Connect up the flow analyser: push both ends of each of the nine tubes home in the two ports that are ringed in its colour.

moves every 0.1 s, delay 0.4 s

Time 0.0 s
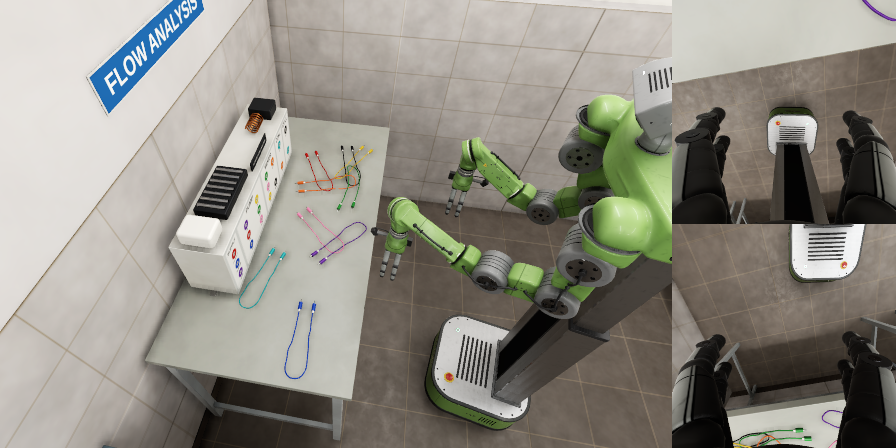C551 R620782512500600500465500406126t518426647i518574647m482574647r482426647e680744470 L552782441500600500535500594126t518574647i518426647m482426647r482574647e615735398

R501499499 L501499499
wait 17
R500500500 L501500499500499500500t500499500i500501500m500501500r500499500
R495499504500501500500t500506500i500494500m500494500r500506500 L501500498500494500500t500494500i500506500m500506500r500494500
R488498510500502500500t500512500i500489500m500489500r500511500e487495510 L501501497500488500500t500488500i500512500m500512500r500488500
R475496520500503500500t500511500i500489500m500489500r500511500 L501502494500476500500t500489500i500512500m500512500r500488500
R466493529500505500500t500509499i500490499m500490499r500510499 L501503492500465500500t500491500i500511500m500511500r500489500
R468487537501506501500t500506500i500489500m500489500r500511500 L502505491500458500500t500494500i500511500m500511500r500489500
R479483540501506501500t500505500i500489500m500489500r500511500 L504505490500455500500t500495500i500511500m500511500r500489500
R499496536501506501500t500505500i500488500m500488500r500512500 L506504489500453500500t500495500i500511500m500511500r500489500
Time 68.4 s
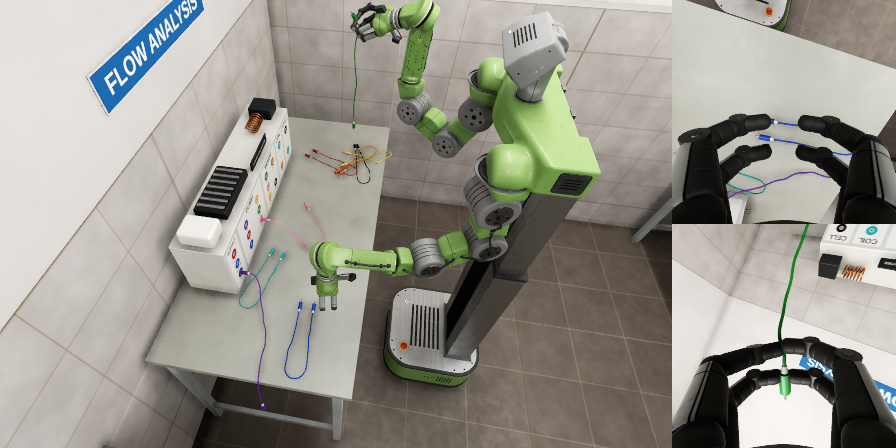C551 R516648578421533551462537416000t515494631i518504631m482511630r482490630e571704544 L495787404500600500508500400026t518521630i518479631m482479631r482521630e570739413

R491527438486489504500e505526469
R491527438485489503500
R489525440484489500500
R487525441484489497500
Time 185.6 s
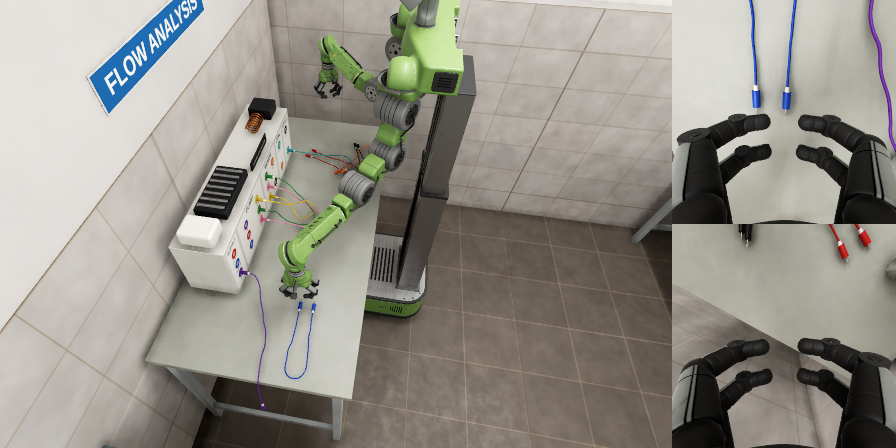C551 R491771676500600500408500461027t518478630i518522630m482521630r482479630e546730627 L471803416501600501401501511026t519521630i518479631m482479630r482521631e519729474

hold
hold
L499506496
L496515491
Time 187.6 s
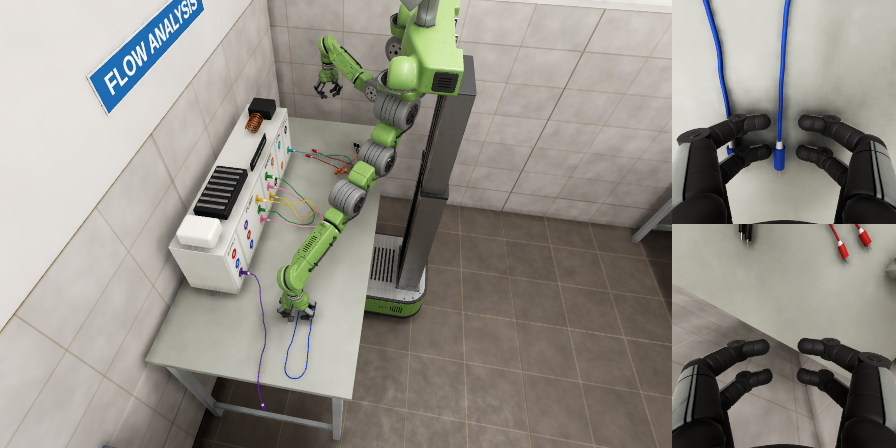C551 R491771676500600500408500461027t518478630i518522630m482521630r482479630e546730627 L468822407500600500401500512026t519521630i518479630m482479630r482521631e511728463

Li500505500m500505500r500495500
Lt500497500i500505500m500505500r500495500
Lt500497500i500505500m500505500r500495500
Lt500496500i500505500m500499500r500500499
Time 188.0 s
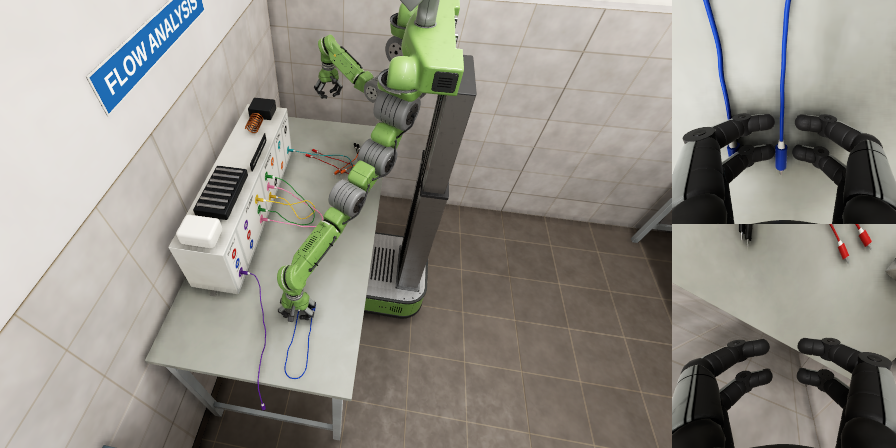C551 R491771676500600500408500461027t518478630i518522630m482521630r482479630e546730627 L468822408500600500401500512017t519517630i518484630m482484630r482516631e511728463

Lt500496500i500505500m500499499r500501499
Lt500496500i500505500
Lt500496500i500505500
Lt500496500i500505500
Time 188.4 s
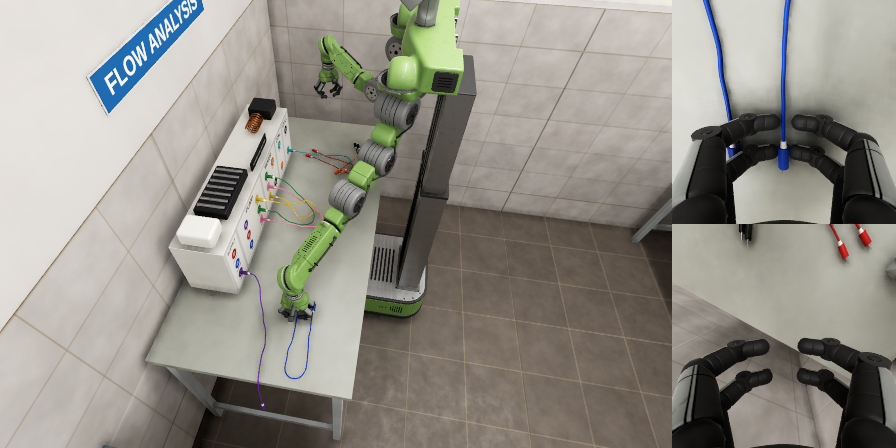C551 R491771676500600500408500461027t518478630i518522630m482521630r482479630e546730627 L468822408500600500401500512008t519513630i518489630m482487631r482513631e511728463

Lt500496500i500505500
Lt500495499i500506499
Lt500495496i500509494m500508496r500492496
Lt500484487i500525479m500524484r500476484
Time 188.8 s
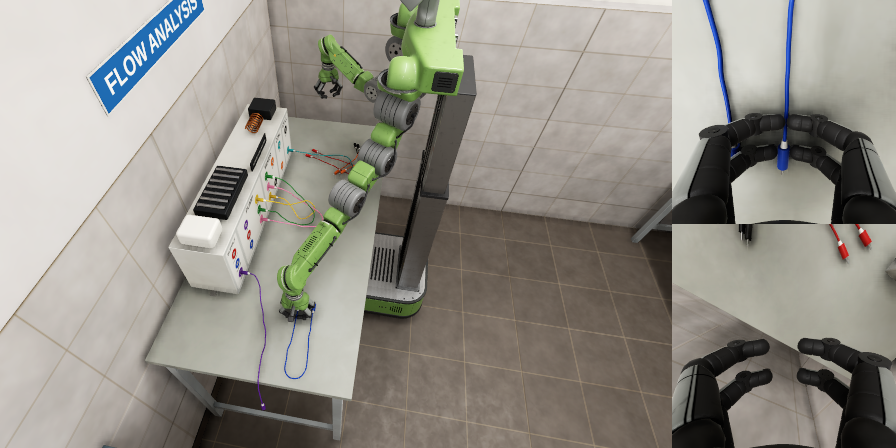C551 R491771676500600500408500461027t518478630i518522630m482521630r482479630e546730627 L468822407500600500401500512000t519509631i518494631m482486630r482514630e511728463

Lt500475477i500535463m500534470r500466470
Lt499474475i500536458m500535466r500465466
Lt499476478i500534462m500534467r500465467
Lm500534468r500465468
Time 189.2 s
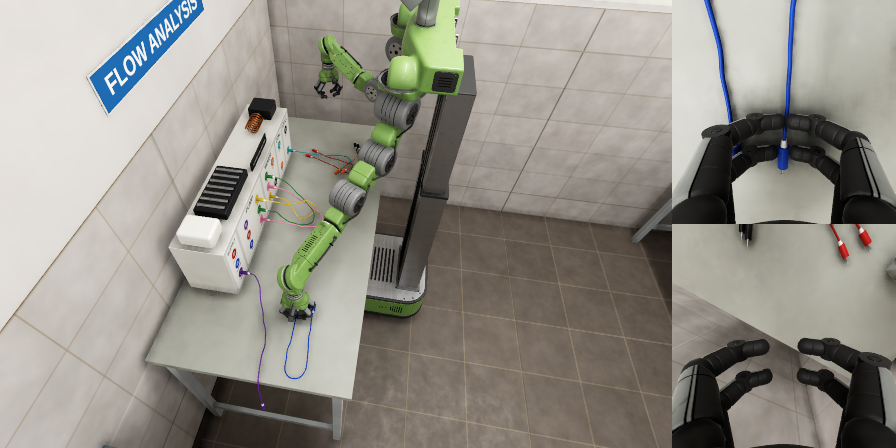C551 R491771676500600500408500461027t518478630i518522630m482521630r482479630e546730627 L468822408500600500401500512000t519508630i518495631m482488629r482512629e511728463

Lt498475478i500536461m500535467r500464467
Lt499475477i500537460m500536467
Li500537459
hold
Lr500464466
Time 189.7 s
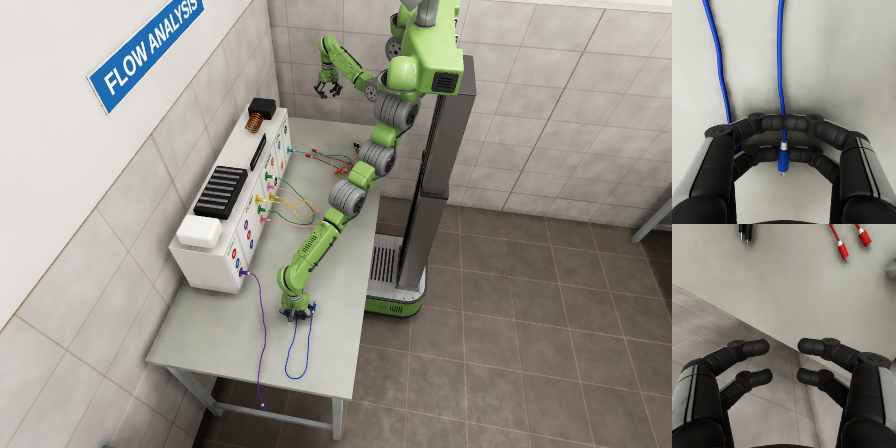C551 R491771676500600500408500461027t518478630i518522630m482521630r482479630e546730627 L468822408500600500401500512000t519506629i518496630m482489628r482511628e511728463

Li500537458
L501494501m500536466
L501487501
L500473502500496500500
L500459504500491500500
L499450511501483500500
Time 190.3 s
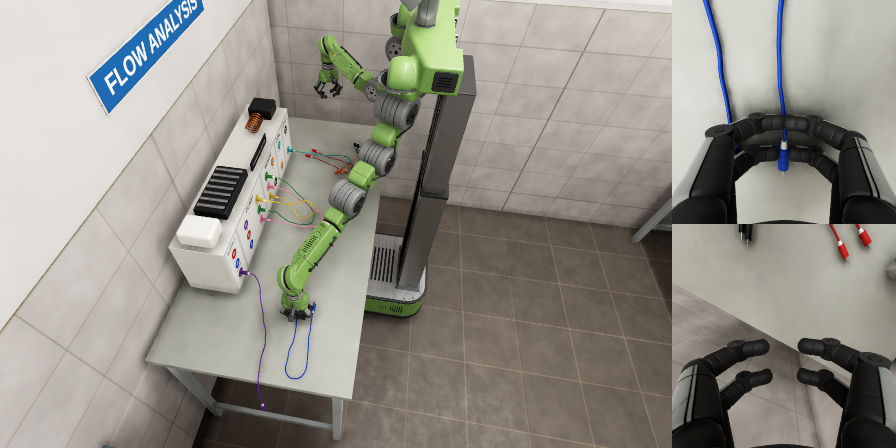C551 R491771676500600500408500461027t518478630i518522630m482521630r482479630e546730627 L468822408500600500401500512000t518506630i518496631m482489629r482511629e512728463

L499447518501475499500t500474475
L495451527502470499500
L491457536502468500500
L487468545502468500500
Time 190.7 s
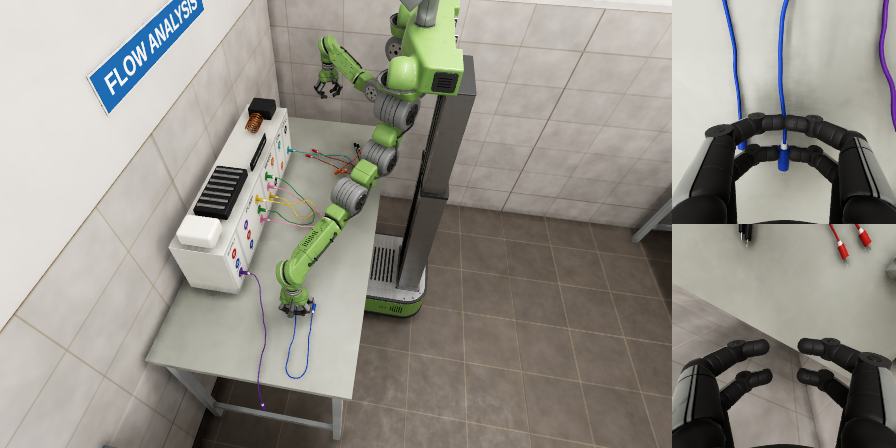C551 R491771676500600500408500461027t518478630i518522630m482521630r482479630e546730627 L467809408499600500400499504000t518506630i518496631m482489629r482511629e515726468

L484479551502468500500
L482489555502469500500
L482497558502469500500
L482505558502468500500
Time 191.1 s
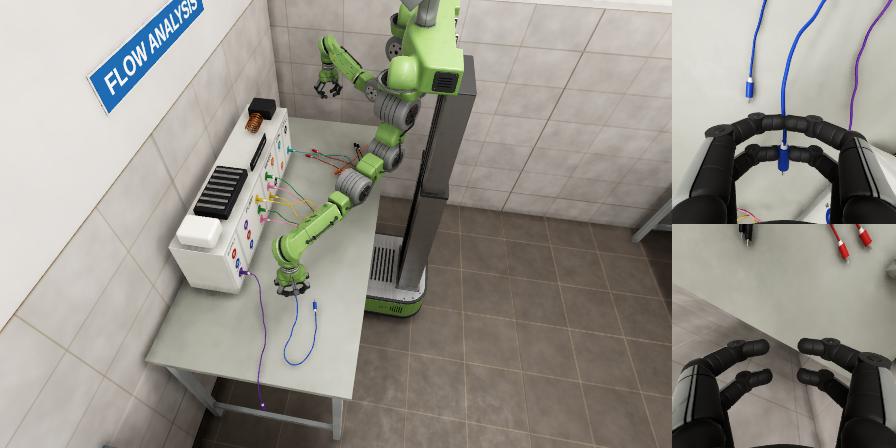C551 R491771676500600500408500461027t518478630i518522630m482521630r482479630e546730627 L464790421499600501407499463000t518505630i518496631m482489629r482511629e518726478

L482512556501468500500
L481521551501469501500
L481531546501469502500
L478536535501474501500
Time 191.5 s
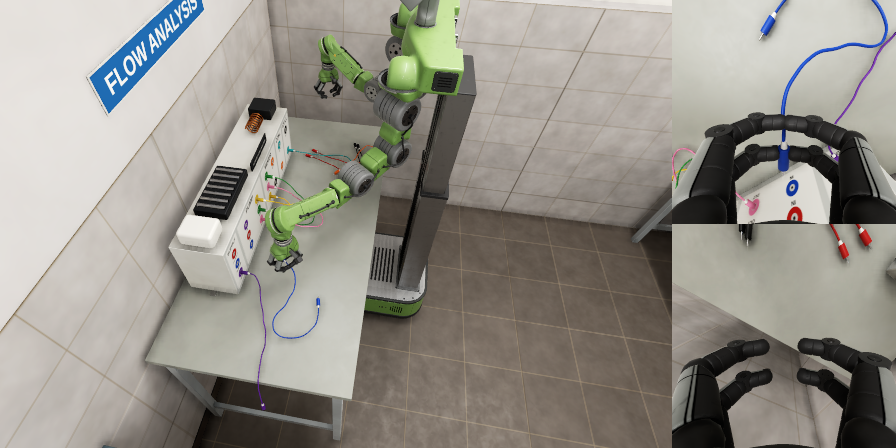C551 R491771676500600500408500461027t518478630i518522630m482521630r482479630e546730627 L456787443498600502433500426000t518505630i518496631m482489629r482511629e519731490

L474536525501481501500
L475528514501489501500
L482520507
L491509501
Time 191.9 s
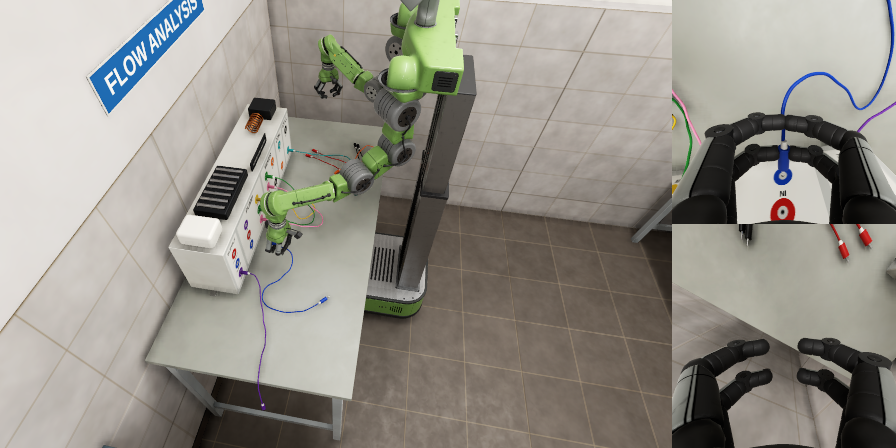C551 R491771676500600500408500461027t518478630i518522630m482521630r482479630e546730627 L448797464496600501471500404000t518505630i518496631m482489629r482511629e519738497

L498503500
hold
hold
hold
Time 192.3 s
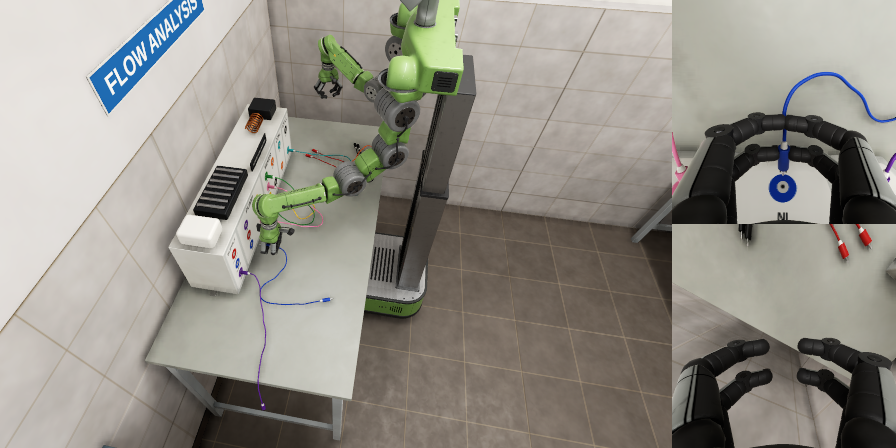C551 R491771676500600500408500461027t518478630i518522630m482521630r482479630e546730627 L439808469496600501484500401000t518505630i518496631m482489629r482511629e513740497

hold
hold
hold
hold
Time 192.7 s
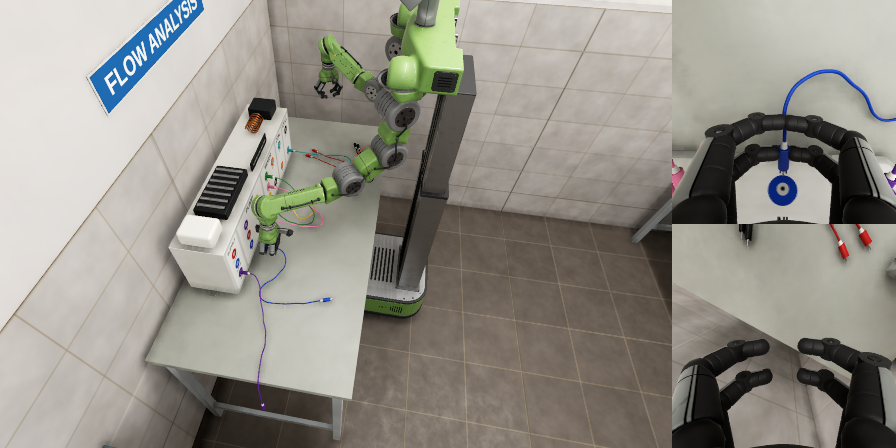C551 R491771676500600500408500461027t518478630i518522630m482521630r482479630e546730627 L439808469495600501484500401000t518505630i518496631m482489629r482511629e513740497

hold
hold
hold
hold
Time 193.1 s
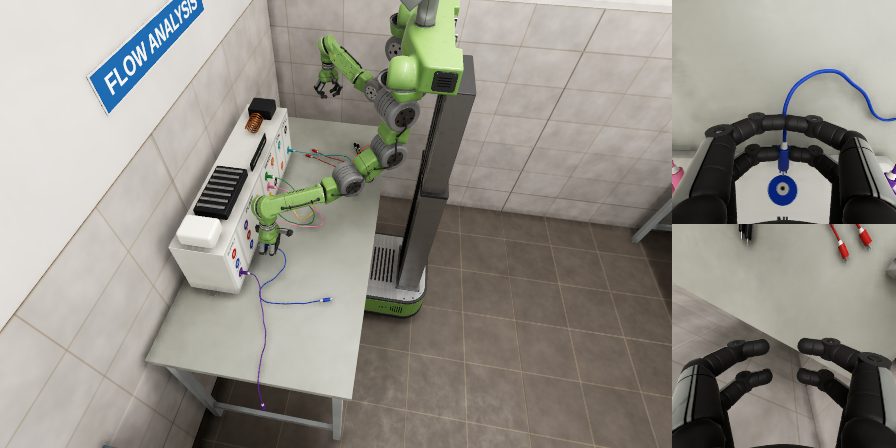C551 R491771676500600500408500461027t518478630i518522630m482521630r482479630e546730627 L439808469495600501484500401000t518505630i518496631m482489629r482511629e513740497

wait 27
L495498501500500499500
L489498502
L487498503500500499500
L489500503
L492499502
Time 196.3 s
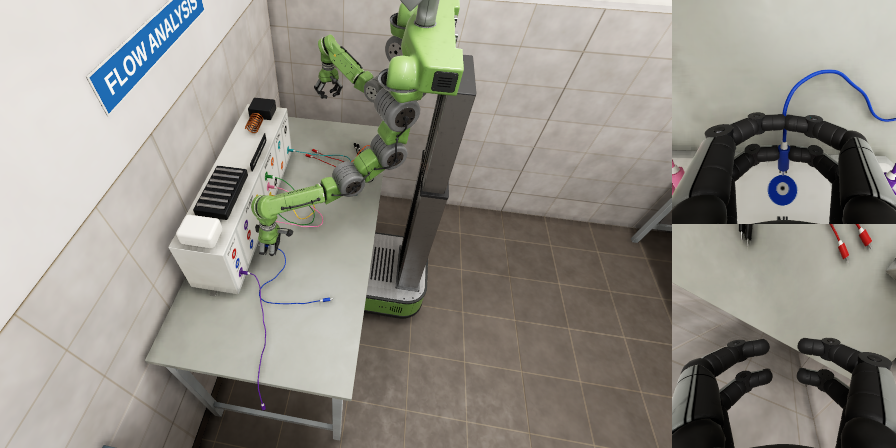C551 R491771676500600500408500461027t518478630i518522630m482521630r482479630e546730627 L438808469495600501484500401000t518505630i518496631m482489629r482511629e512739497

L495499501
L497498500500500502500
L496498500500500504500
L494498501501500506500
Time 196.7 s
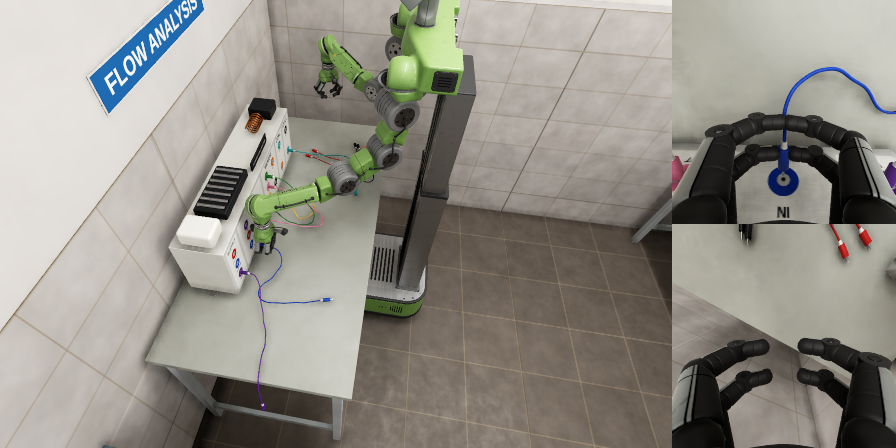C551 R491771676500600500408500461027t518478630i518522630m482521630r482479630e546730627 L433808470497600501484501401000t518505630i518496631m482489629r482511629e507737496

L492496502501500507500
L489495502500500506500
L485495502500500505500m500536465
L485495502m500536464r500463464
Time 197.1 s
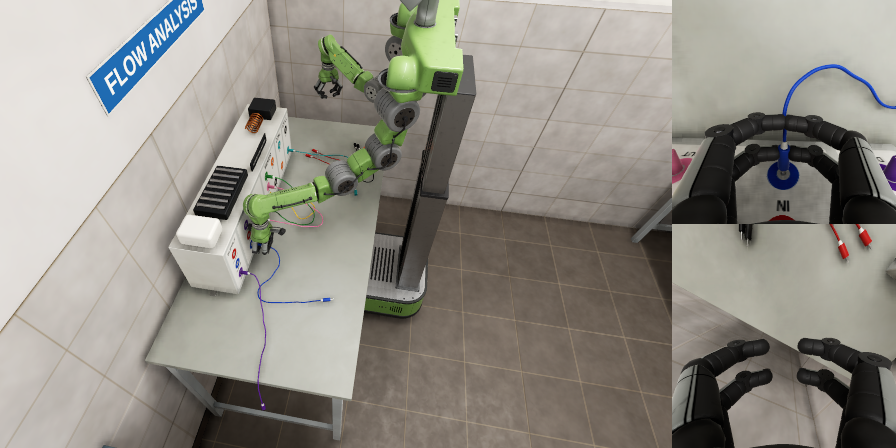C551 R491771676500600500408500461027t518478630i518522630m482521630r482479630e546730627 L431808470494600501484500401000t518505630i518496631m482490629r482511629e507738496

L485493502
L485493502
hold
hold
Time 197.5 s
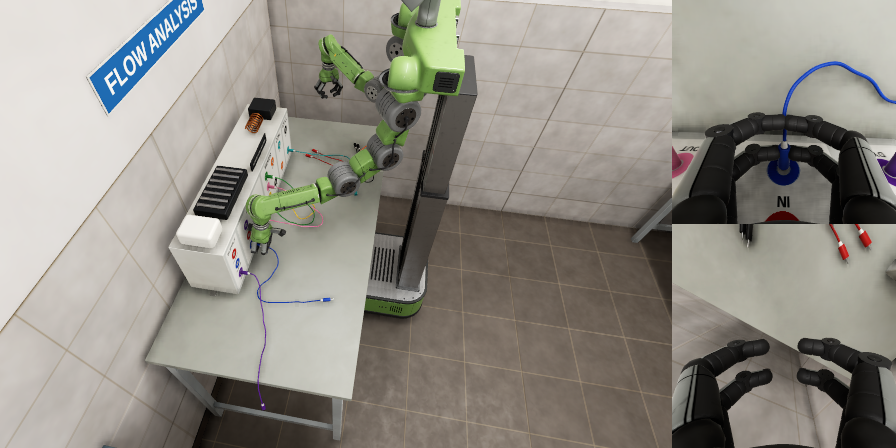C551 R491771676500600500408500461027t518478630i518522630m482521630r482479630e546730627 L430809471488599503485501401000t518505630i518496631m482490629r482511629e508739496

hold
L482493502
L480493503
L480492503m500536465
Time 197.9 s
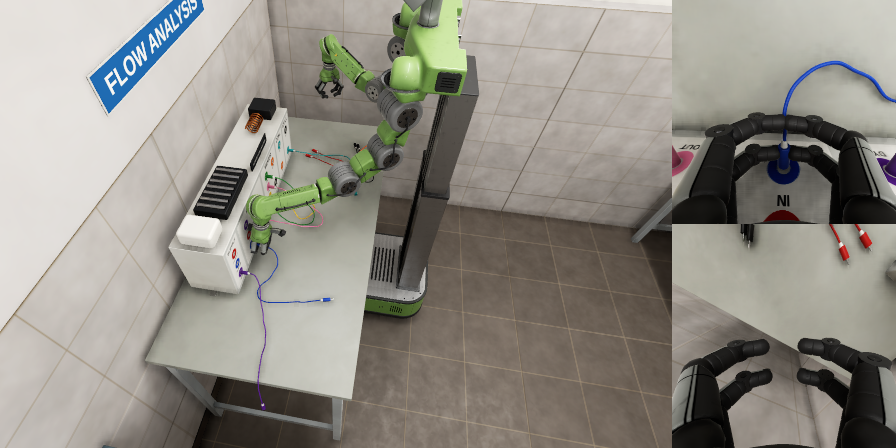C551 R492771676499600500408499461027t518478630i518522630m482521630r482479630e546730627 L429809471488599503485501401000t518505630i518496631m482490629r482511629e508739496

hold
Lr500463465
hold
hold
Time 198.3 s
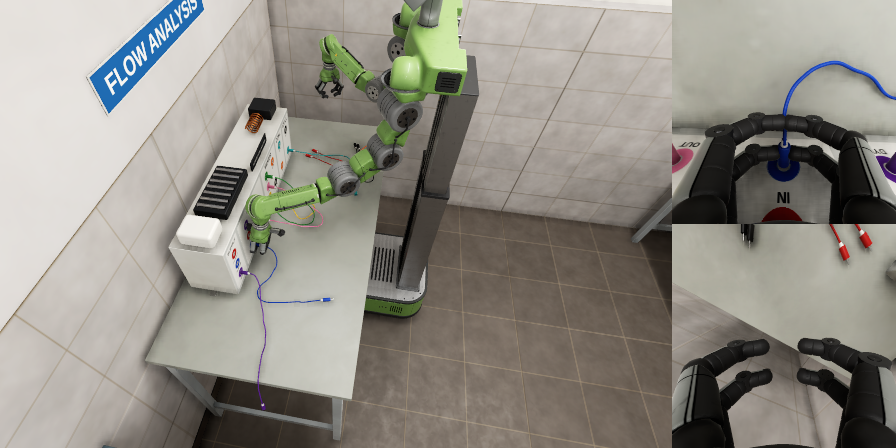C551 R492771676499600500408499461027t518478630i518522630m482521630r482479630e546730627 L427808471487599503485501401000t518505630i518496631m482490629r482512629e506738496

L491495501
L497496500
L501496500
L503496500
L503496500
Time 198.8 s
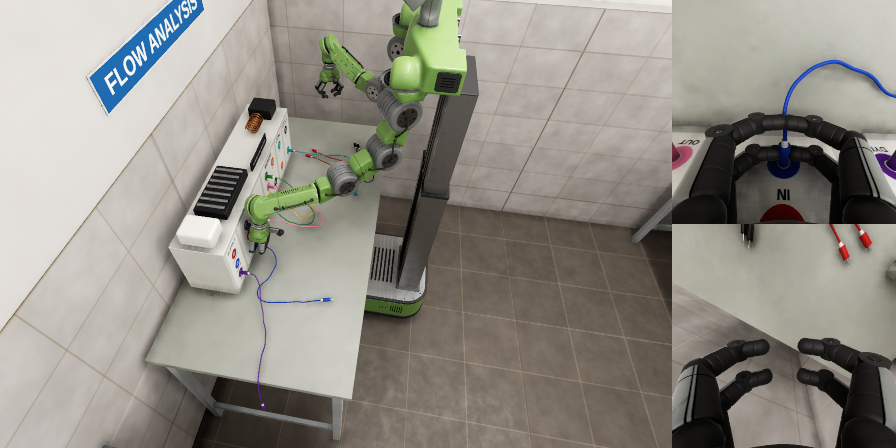C551 R492771676499600500408499461027t518478630i518522630m482521630r482479630e546730627 L428808471487599503485501401000t518505630i518496631m482490629r482512629e507739496

L503496501500500500500
Lr500463464
Lm500536464
R502499500500499500500 Li500537458r500463464
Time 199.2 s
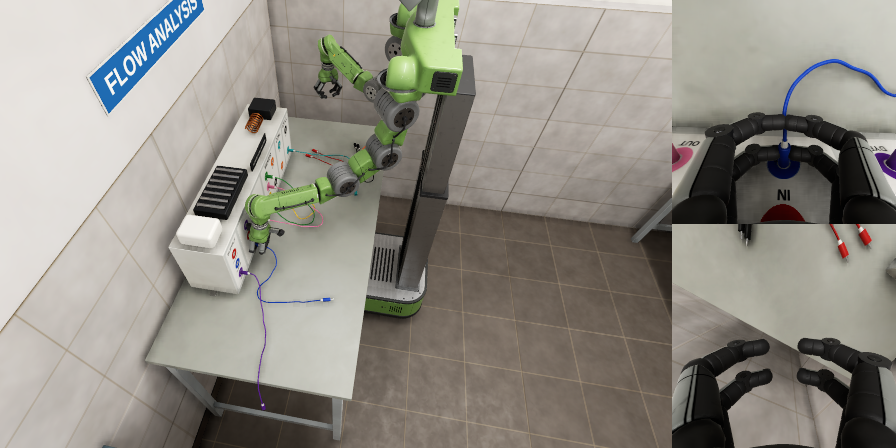C551 R490771676500600500408500461027t518478630i518522630m482521630r482479630e546730627 L428808471487599502484500401000t518505630i518496631m482490629r482512629e508739496

R502499500500494500500 L502497500t500482483i500529472m500528476r500471476
R502500499500488500500 L501497500t500500496i500506491m500509493r500490493
R501503497500476500500 Lt500513500i500486499m500492500r500507500
R500507495500465500500 L502497500t500514500i500483499m500489500r500510500
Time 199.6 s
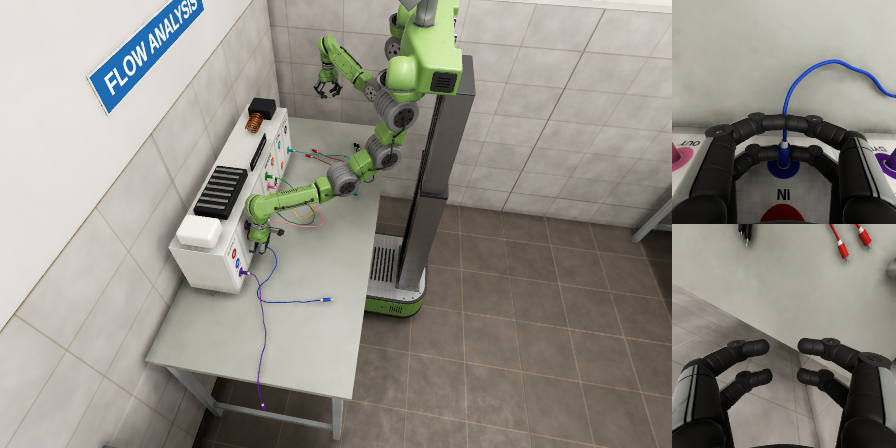C551 R491771676500600500408500461027t518478630i518522630m482521630r482479630e546730627 L428808471488599502484500401000t518505630i518496631m482490630r482511630e508739496

R498509494500458500500 L504492500t500515501i500481501m500488501r500511501
R497509494500454500500 L508486499t500506500i500491501m500493501r500507501
R495509495500453500500 L519477497500501500500t500501500i500498501m500498501r500502501
R495510495500453500500 L530473494500506499500t500498500m500501500
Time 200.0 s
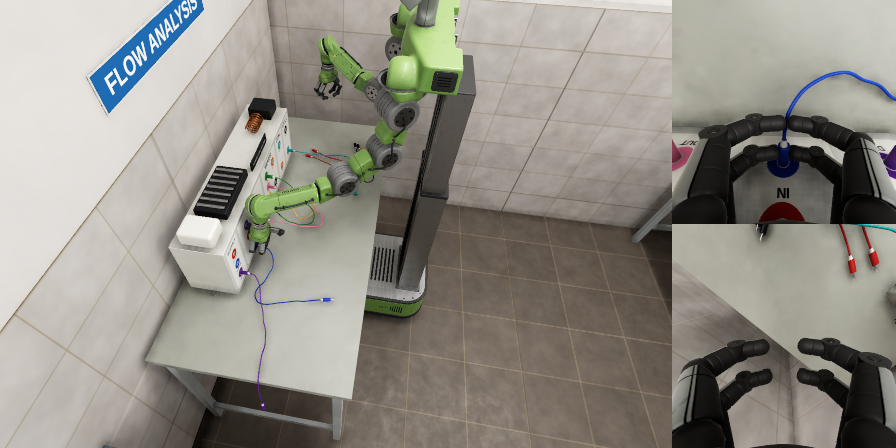C551 R491773675500600500425500434027t518478630i518522630m482521630r482479630e547730626 L428807471487599502484500401013t518516630i518487629m482484629r482516629e508739496

R494509496500453501500e498494499 L528479491499521498500r500499500
R494509496500453501500 L519489488499536496500
R491509496500453500500 L512496487498544495500
R489510495500452500500 L510499486497546495500
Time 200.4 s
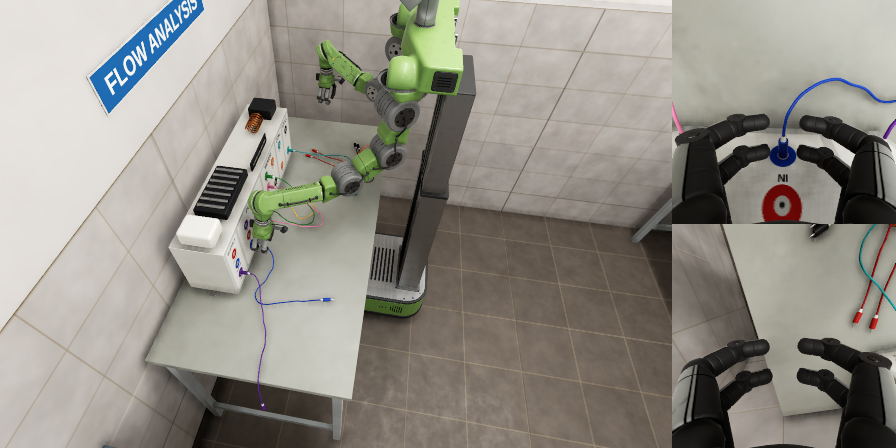C551 R488777672500600500482500402027t518478630i518522630m482521630r482479630e547729624 L435799469487599503481500402027t518522630i518478631m482478631r482522631e515739497

R487509495500452500500 L508499486496546496500
R488509494500453501500 L508498487496546497500
R489508494500456501500 L508498488496546498500
R491507494500460501500 L509498488496547499500
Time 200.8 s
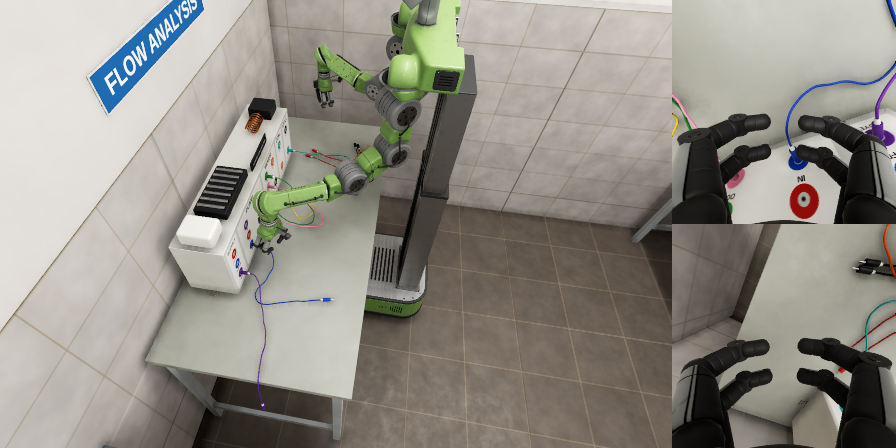C551 R484781671500600500549500413027t518478630i518522630m482521630r482479630e545727625 L441796464495600505431500428026t518521630i518479631m482478630r482521631e514735495

R493506495501470501500 L508499489498547500500
R495503496501481501500 L507500490499546500500
R498501498500490500500 L506500491500546501500
L506500492500546501500
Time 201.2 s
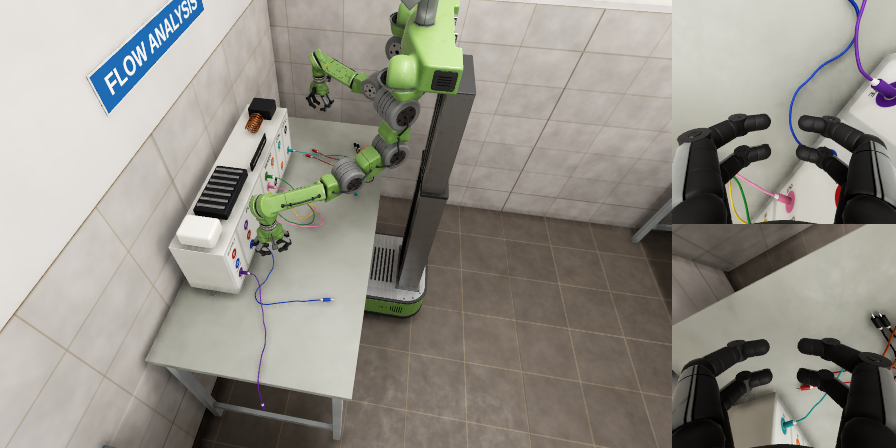C551 R479785668500600500591500459027t518478630i518522630m482521630r482479630e543726625 L444796459500600501401500486026t518521630i518479631m482478630r482521631e513732493

L506500494500544500500
L507500495500539500500
L506499497500529500500
L504499498500518500500e501494500
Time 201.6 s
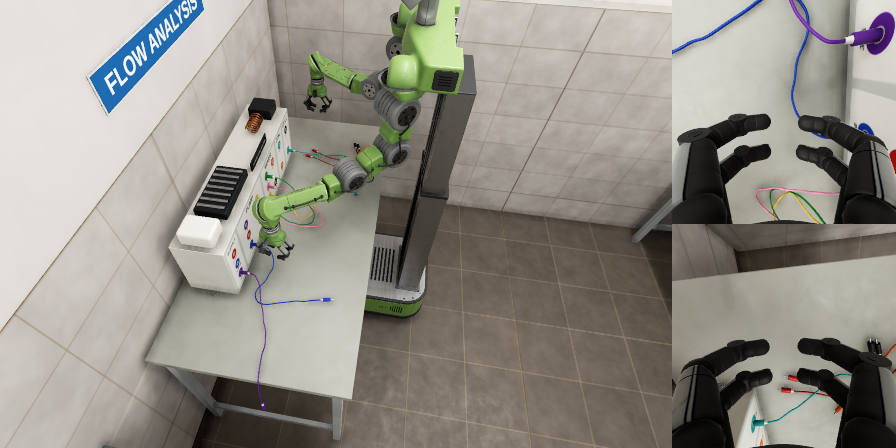C551 R478786667500600500597500477027t518478630i518522630m482521630r482479630e542725625 L447796455500600500413500550026t518521630i518479631m482478630r482521631e514730492

L502499499500509500500
hold
hold
hold
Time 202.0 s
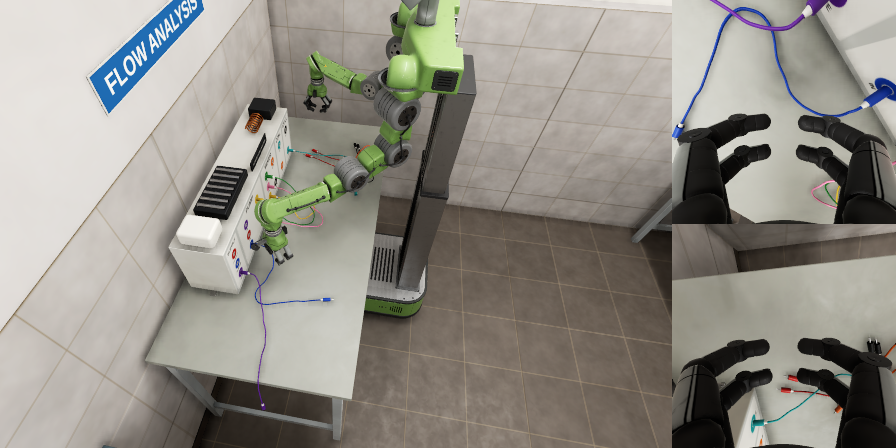C551 R478786667500600500597500476027t518478630i518522630m482521630r482479630e542726625 L448796453500600500442500582026t518521630i518479631m482478630r482521631e515728492

R501500500
hold
R501501500
hold
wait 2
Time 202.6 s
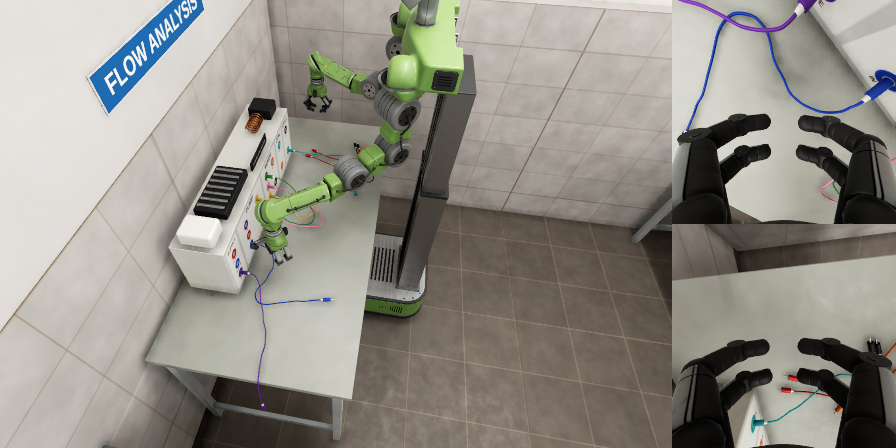C551 R478786667500600500597500476027t518478630i518522630m482521630r482479630e542726625 L449796453500600500444500583026t518521630i518479631m482478630r482521631e515727492

B498502500
B494506500
B487514500
B480521500
B473529500
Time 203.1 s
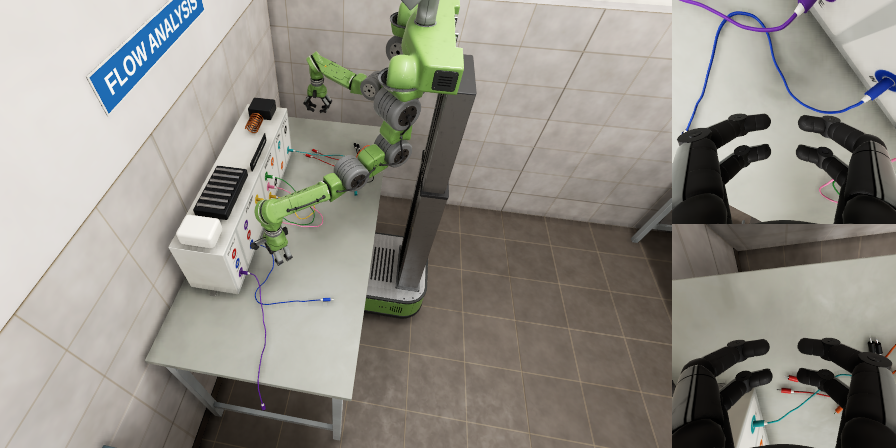C551 R478786667500600500597500476027t518478630i518522630m482521630r482479630e542726624 L449796453500600500444500583026t518521630i518479631m482478630r482521631e515727491

B467535500
B462541500
B458545500
B455548500
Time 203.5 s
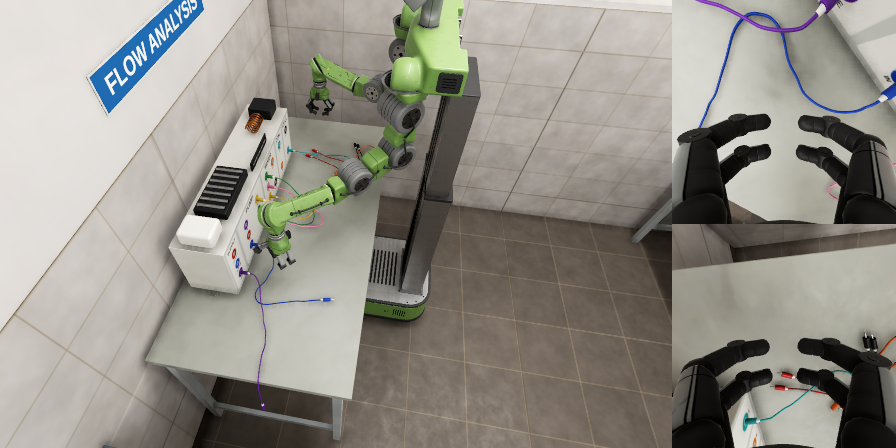C551 R483787659500600500597500476027t518478630i518522630m482521630r482479630e549726615 L454796445501600500444500583026t518521630i518479631m482478630r482521631e522728482

B453550499
B451552499
B451553500
B451552501
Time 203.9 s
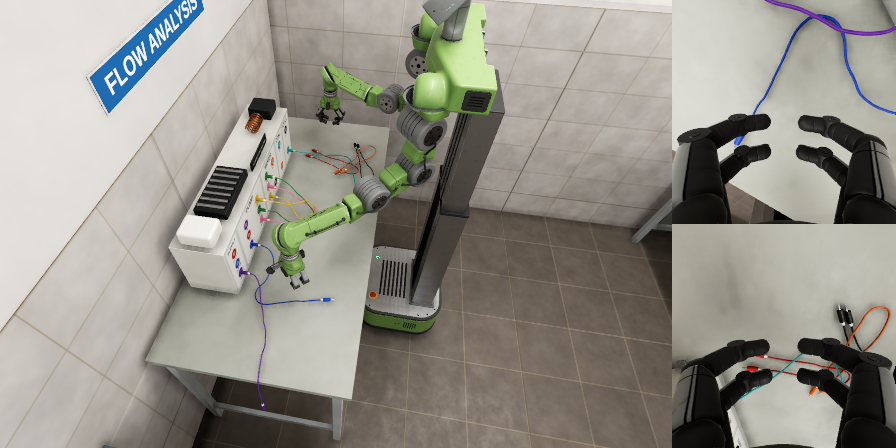C551 R498786637500600500597500476027t518478630i518522630m482521630r482479630e562726595 L469796423500600500444500583026t518521630i518479631m482478630r482521631e535728462

B453549500
B456546500
B461543500
B465538500
